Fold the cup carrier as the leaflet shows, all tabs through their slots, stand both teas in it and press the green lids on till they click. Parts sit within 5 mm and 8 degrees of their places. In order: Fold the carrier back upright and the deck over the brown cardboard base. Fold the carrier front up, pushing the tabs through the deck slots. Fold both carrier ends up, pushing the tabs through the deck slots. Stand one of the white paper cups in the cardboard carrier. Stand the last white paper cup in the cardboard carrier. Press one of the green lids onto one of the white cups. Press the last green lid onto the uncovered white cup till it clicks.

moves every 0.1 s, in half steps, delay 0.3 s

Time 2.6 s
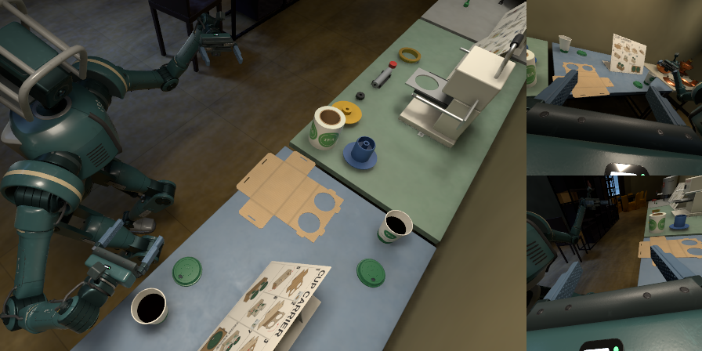C557 R433688330538507592593495463110e355731288 L477674482536507407408486463110e409727518

hold
R500496500 L500496500
R500488500e500488500 L500488500e500488500
R500476500e500474500 L500476500e500474500
R500464500e500462500 L500464500e500464500
R500454500e502458498 L500454500e502456502
R500448500e504454496 L500448500e504452502
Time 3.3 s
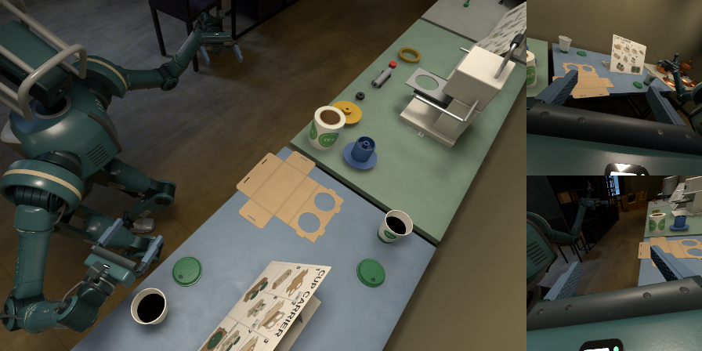C557 R433686330538507592593495463110e355730288 L477672482536507407408486463110e410726519

R500452500e502456498 L500452500e502456502
R500458500e500458500 L500458500e500458500
R500458500e500458500 L500460500e498458500
R500458500e500458500 L500460500e500460500
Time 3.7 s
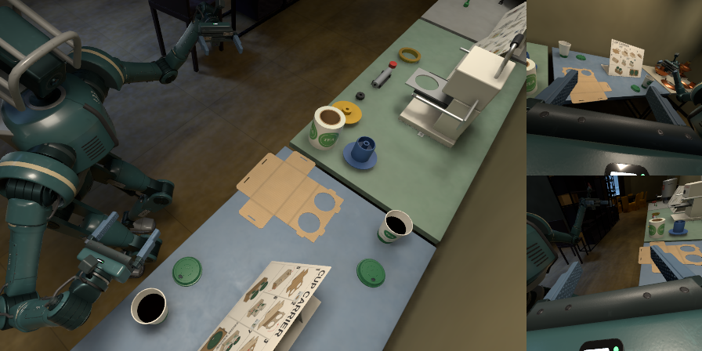C557 R433676330538507592593495463110e356722287 L477662482536507407408486463110e410717519

R500460500e500460500 L500460500e500460500
R500464500e500462502 L500462500e500462498
R500462500e500462502 L500462500e498460500
R500460500e500458500 L500460500e500460500
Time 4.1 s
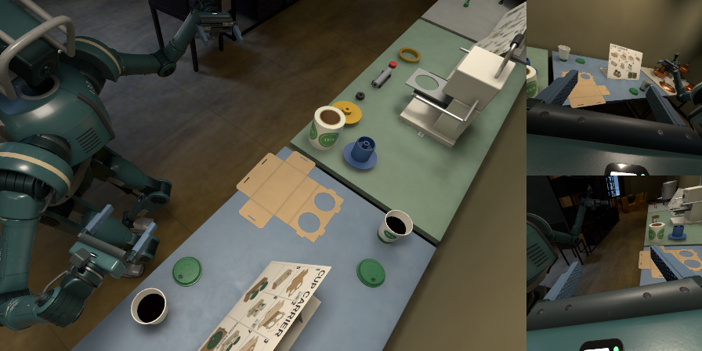C557 R433667330538507592593495463110e356712287 L477653482536507407408486463110e410708519

R500460500e500460500 L500458500e500460500
R500460500e500460500 L500460500e500460500
R500460500e500460500 L500460500e500460500
R500460500e500460500 L500462500e500460500
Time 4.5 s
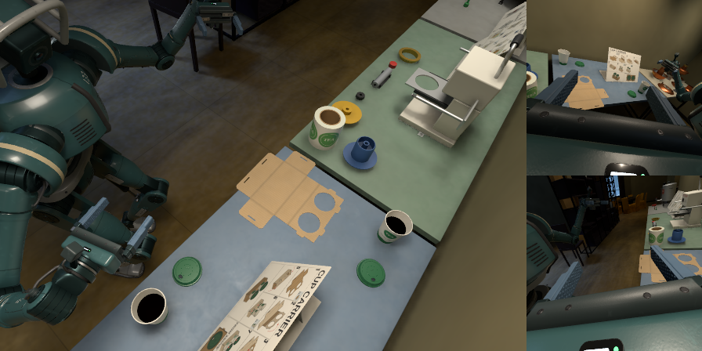C557 R433659330538507592593495463110e356704287 L477645482536507407408486463110e410700519

R500460500e500460500 L500460500e500460500
R500462500e498462502 L500462500e498462498
R500470500e496464504 L500468500e496466496
R500482500e496476504 L500482500e496478496
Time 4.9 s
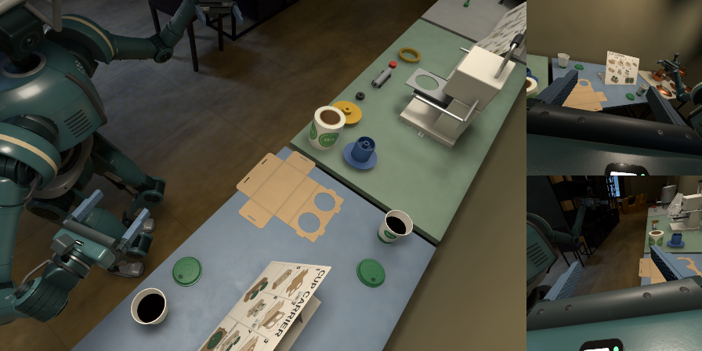C557 R433650330538507592593495463110e356695287 L477636482536507407408486463110e410691519

hold
hold
L500498500
hold
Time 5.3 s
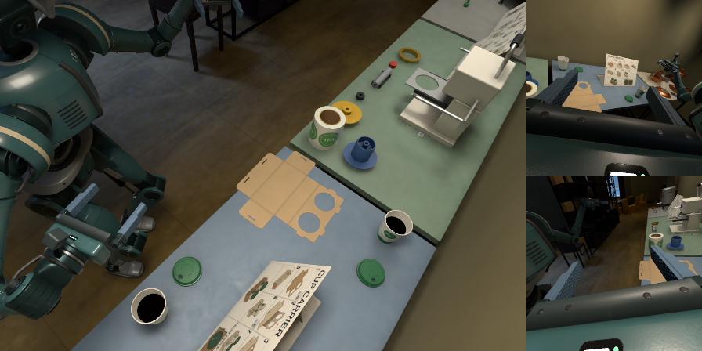C557 R433645330538507592593495463110e355688288 L477631482536507407408486463110e409684518

hold
hold
B501502496
B503506491
B506510484
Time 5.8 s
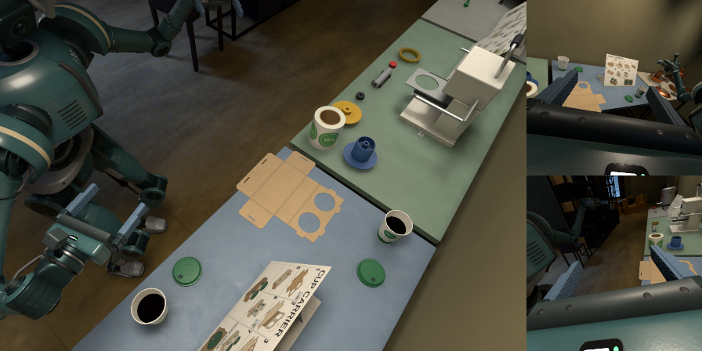C557 R433645330538507592593495463110e355688288 L477631482536507407408486463110e410684518

B508513478
B510516472
B512519467
B514522463
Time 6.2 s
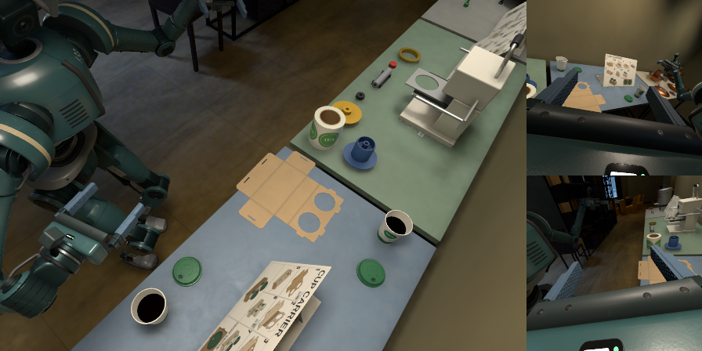C557 R432645330541507591591495460110e354688290 L481631481533507406407486466110e413684519

B516524458
B518527452
B520530448
B521532445
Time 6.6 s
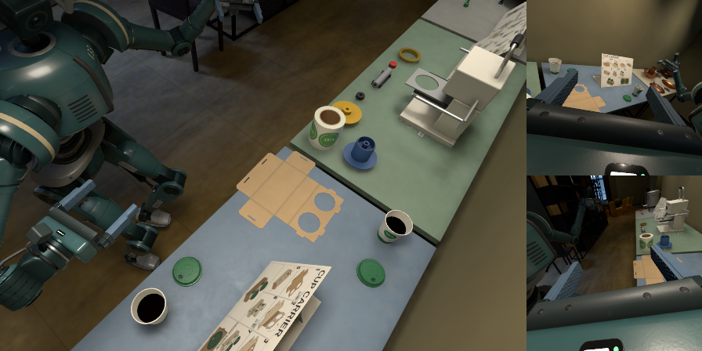C557 R430645331550507587587495451110e348688298 L493631476524507403404486476110e429684521

B522534442
B523535438
B524536436
B525537434
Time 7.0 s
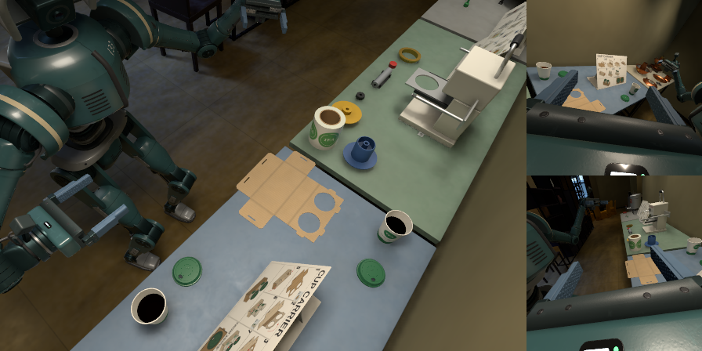C557 R427645332562507578578495438110e341688312 L512631465508507401401486491110e454684520

B526539433
B527539433
B526538433
B526538433
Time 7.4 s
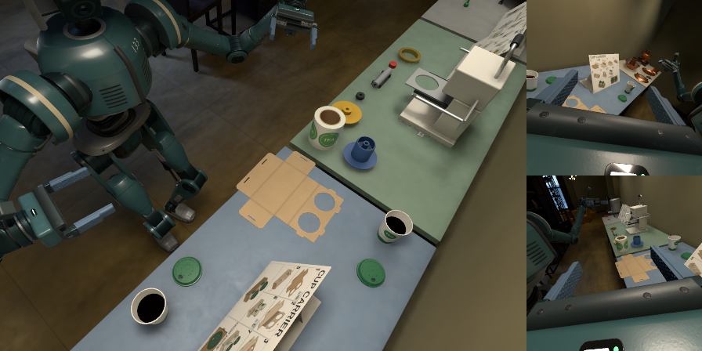C557 R422645335576507564565495424110e334688331 L531631449489507401401486510110e485684514

B525537434
B525537434
B524536436
B523535439
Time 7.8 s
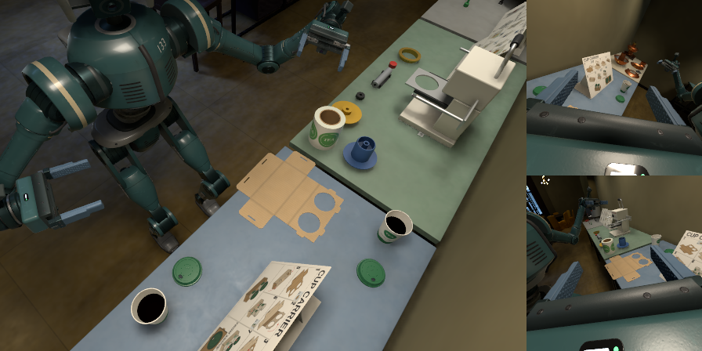C557 R419645338587507548549495413110e332688352 L548631429470507405405486529110e515684501

B522533443
B520531447
B519529450
B517526454
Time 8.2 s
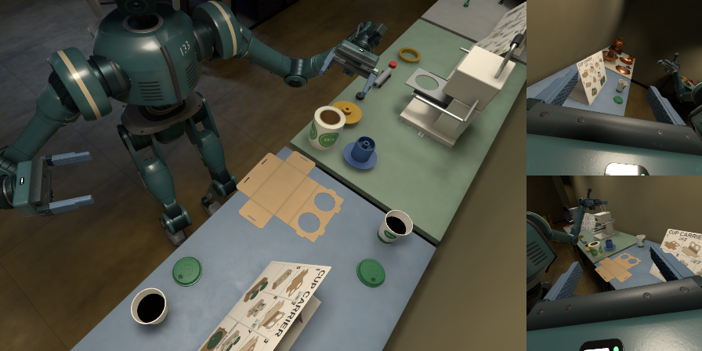C557 R416645342595507531532495405110e333688371 L560631407453507412412486546110e542684484

B515523460
B513520465
B511518470
B509515475
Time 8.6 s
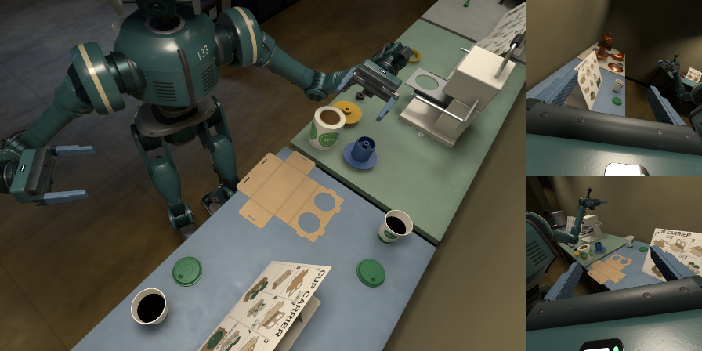C557 R415645345598507517518495402110e337688387 L567631389441507420420486558110e560684467

B507511481
B505507487
B502504493
hold
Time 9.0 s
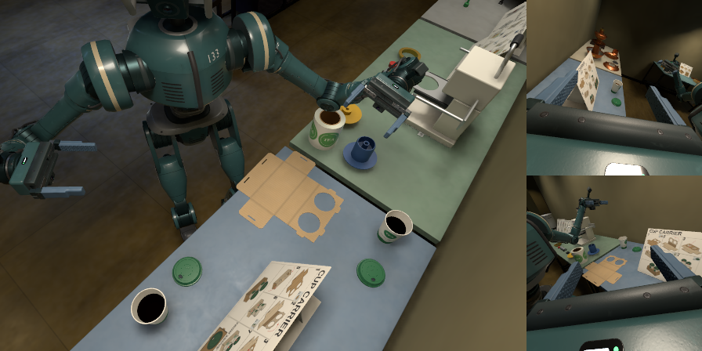C557 R414645347599507509509495401110e341688396 L569631378434507425425486565110e570684455

hold
hold
hold
hold
